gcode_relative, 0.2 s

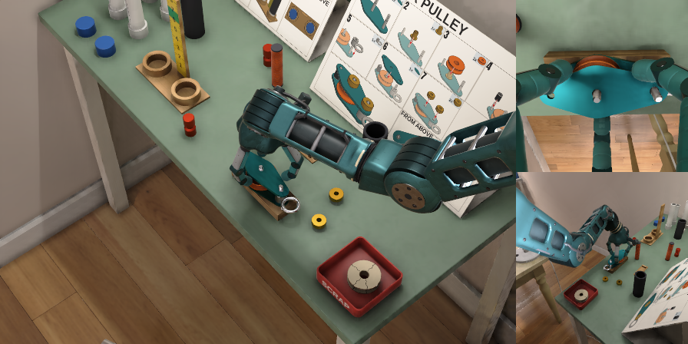R 596 68 60, 0 0 -100, -80 60 0, 64, tips 0 -40 153, 35 20 152, -35 20 153. Base. Camera -105 724 1316, 45 -41 -80, -70 -71 -3

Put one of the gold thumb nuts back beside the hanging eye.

G91 G1 X0.1 Y0.3 Z-1.2 A0.0 B0.0 C0.0 S66.4
